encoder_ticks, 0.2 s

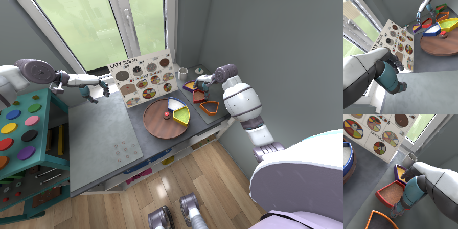R joints 34 34 6 106 37 -77 -2, 681 -441 71, -1 -1 -100, 99 10 -1, 114, tips 21 -9 153, 30 125 155, 5 125 155. L joints 118 54 -104 100 99 -40 -18, 748 184 197, 0 0 -100, -53 85 0, 42, tips 22 -27 153, 34 -89 155, 9 -90 155. Torso joints 436. Base. Head -22 56. Camera 202 -26 673, 51 -20 -83, -37 -93 0
2432,2435,2121,3259,2467,1174,2029,114,21,-9,153,30,125,155,5,125,155,3387,2662,861,3185,3171,1593,1847,42,22,-27,153,34,-89,155,9,-90,155,436,0,0,2048,1803,2691

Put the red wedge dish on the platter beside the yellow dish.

2426,2431,2134,3253,2473,1209,2014,113,21,-9,153,30,125,155,5,126,154,3387,2662,861,3185,3171,1593,1847,43,22,-27,153,34,-89,155,9,-89,155,436,0,0,2048,1805,2691
